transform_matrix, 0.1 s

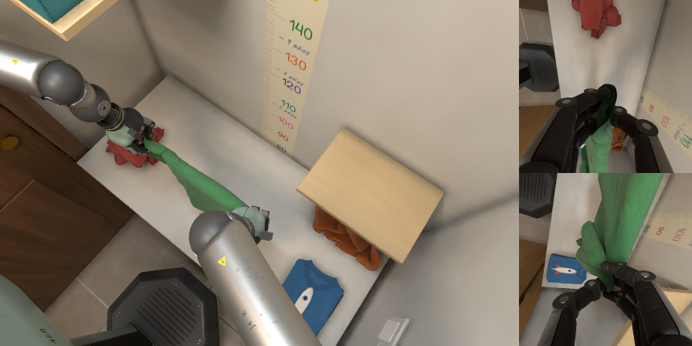R 504 -178 406, 31 1 -95, 86 43 29, 0, tips 0 -4 142, 23 2 144, 0 12 148, -23 1 144. L 511 198 377, 21 -5 -98, 98 2 21, 0, tips 0 5 143, 23 -2 144, 0 -12 148, -23 -3 145. Base. Camera 386 -278 1176, 28 21 -94, 62 -78 1
right matrix: -0.412 0.856 0.312 0.504 0.902 0.432 0.008 -0.178 -0.128 0.285 -0.950 0.406; gripper: 0.000; thumb: 0.000 -0.004 0.142; index: 0.023 0.002 0.144; middle: 0.000 0.012 0.148; ring: -0.023 0.001 0.144
left matrix: -0.005 0.978 0.208 0.511 0.999 0.015 -0.048 0.198 -0.050 0.207 -0.977 0.377; gripper: 0.000; thumb: 0.000 0.005 0.143; index: 0.023 -0.002 0.144; middle: 0.000 -0.012 0.148; ring: -0.023 -0.003 0.145
base: 0.000 0.000 0.000

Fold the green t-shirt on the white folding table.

right matrix: -0.412 0.856 0.314 0.505 0.902 0.431 0.007 -0.185 -0.129 0.286 -0.949 0.396; thumb: 0.000 0.002 0.139; index: 0.023 0.003 0.144; middle: 0.000 0.002 0.144
left matrix: 0.003 0.979 0.206 0.512 1.000 -0.002 -0.007 0.206 -0.006 0.206 -0.979 0.392; thumb: 0.000 -0.003 0.140; middle: 0.000 -0.001 0.144; ring: -0.023 -0.002 0.144
